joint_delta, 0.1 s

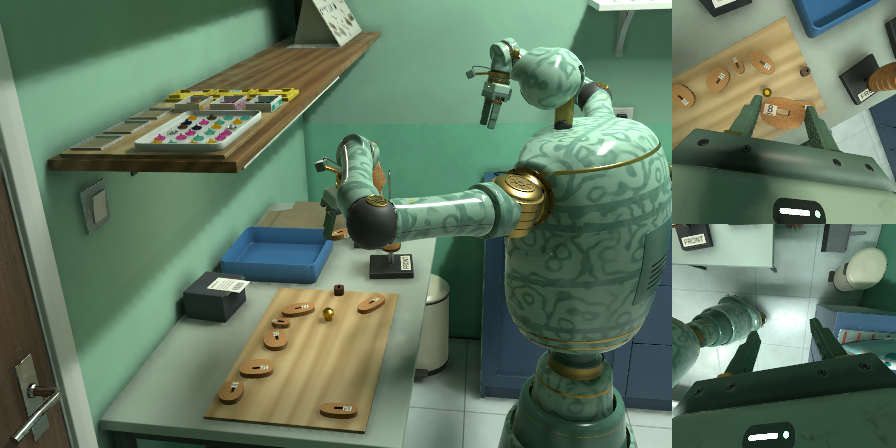R joints 118 70 -85 84 -121 130 -72, 481 -434 322, 11 23 -97, 70 -71 -9, 70. L joints 116 71 -95 124 -122 97 12, 462 304 238, 36 -7 -93, -21 -98 0, 59. Torso joints 317. Base. Camera -478 1397 843, 61 -70 -38, -77 -64 -5

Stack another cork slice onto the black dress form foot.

R505500496500502500500500 L533372505471479562657495 T499 B500500500
